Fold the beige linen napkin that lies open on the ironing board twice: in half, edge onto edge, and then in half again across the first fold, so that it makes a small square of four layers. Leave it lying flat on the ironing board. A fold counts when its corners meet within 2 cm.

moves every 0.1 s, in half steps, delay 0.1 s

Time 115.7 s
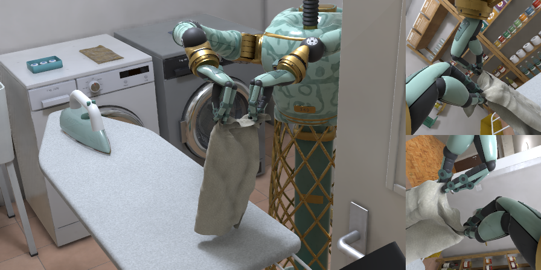C525 R502618516486584448565469431000t512535604i519544606m504534603e487597608 L520621525462586467565550557000t512470606i518461604m503461606e605588571

R489518524505500498500 L490526522500500500500
R483524536513500498500 L484528537502500496500
R478526545518500496500 L479530548
R477524551519500494500 L474526552503500499500
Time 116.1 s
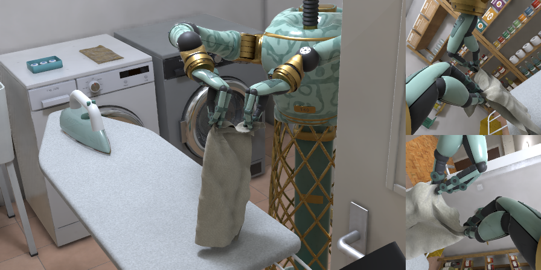C525 R499621520486586451565471430000t512535604i519544606m504534603e484598610 L517627529462586467565550556000t512470606i518461604m503461606e603590569

R475522555519500494500 L475524555503500499500
R475522555518500496500e478516520 L477524554
R477524551518500496500 L476524553
R478528549518500496500 L477528551
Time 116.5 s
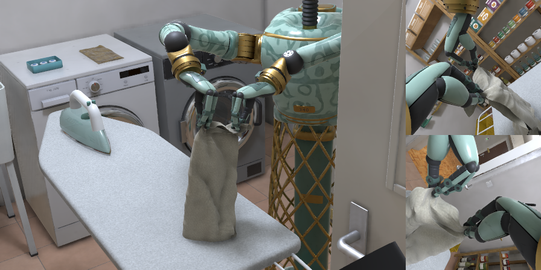C525 R492626531490593463564478427000t512535604i519544606m504534603e478600617 L510633540463587468566549557000t512470606i518461604m503461606e597592570

R479532548518500496500 L480534548
R480536546516500495500 L481536547
R481540542516500495500 L481540547499502502500e464532499
R484546537516500495500 L484544541e464538499
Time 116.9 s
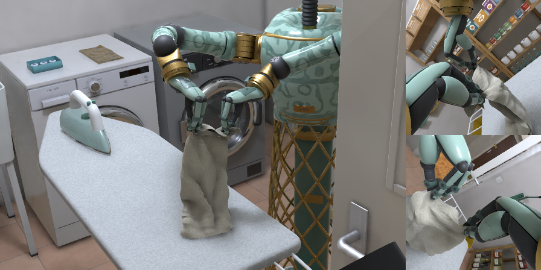C525 R487634541493597476564485424000t512535604i519544606m504534603e474602622 L505640551463587468566549557000t512470606i518461604m503461606e589594571

R487552532515500497500 L488548534499500502500
R490554526513500498500 L492552527499500502500
R495556522510500499500 L494554524499500502500
R496552516508500498500 L497548519499500502500
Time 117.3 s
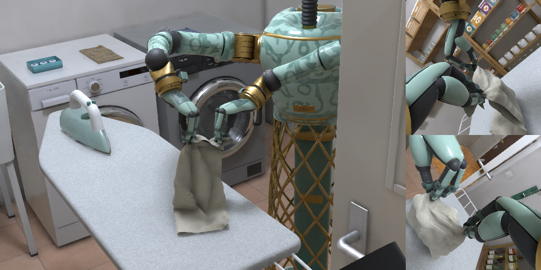C525 R483645549496599486563492423000t512535604i519544606m504534603e471606625 L501650558462586467565550556000t512470606i518461604m503461606e583602571

R498542512505500498500 L497538514
R501524507504500500500 L501522507
hold
R505500503500500500500
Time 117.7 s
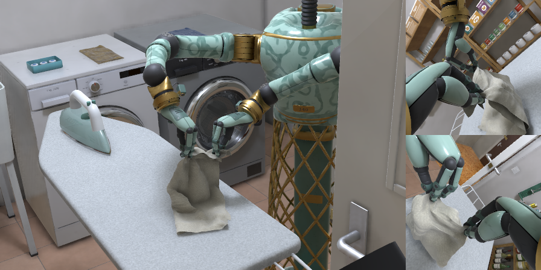C525 R481654551498600491563495423000t512535604i519544606m504534603e470609626 L499659561461586466565551556000t512470606i518461604m503461606e579608572

hold
hold
hold
R503498504 L502500501499500502500
